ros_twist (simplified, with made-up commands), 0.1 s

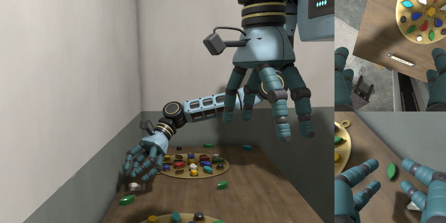R 531 -288 81, 69 36 -63, 46 -89 -1, 31, tips 19 -24 131, 19 24 131, -19 23 131, -19 -23 131. L 431 137 289, 0 0 -100, 0 -100 0, 112, tips 19 66 131, 19 -66 131, -19 -66 131, -19 66 131. Base. Camera 702 488 374, -33 -93 -15, -94 33 -4

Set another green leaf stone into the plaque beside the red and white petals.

right_twist: {linear: {x: 0.071, y: 0.026, z: -0.036}, angular: {x: 0.06, y: -0.10, z: -0.62}}
right_gripper: {position: 0.031}
right_thumb: {thumb_x: 0.000, thumb_y: 0.000, thumb_z: 0.000}
right_index: {index_x: 0.000, index_y: 0.000, index_z: 0.000}
right_middle: {middle_x: 0.000, middle_y: 0.000, middle_z: 0.000}
right_ring: {ring_x: 0.000, ring_y: 0.000, ring_z: 0.000}
left_twist: {linear: {x: 0.000, y: 0.000, z: 0.000}, angular: {x: 0.00, y: 0.00, z: 0.00}}
left_gripper: {position: 0.112}
left_thumb: {thumb_x: 0.000, thumb_y: 0.000, thumb_z: 0.000}
left_index: {index_x: 0.000, index_y: 0.000, index_z: 0.000}
left_middle: {middle_x: 0.000, middle_y: 0.000, middle_z: 0.000}
left_ring: {ring_x: 0.000, ring_y: 0.000, ring_z: 0.000}
cmd_vel: {linear: {x: 0.000, y: 0.000}, angular: {z: 0.00}}
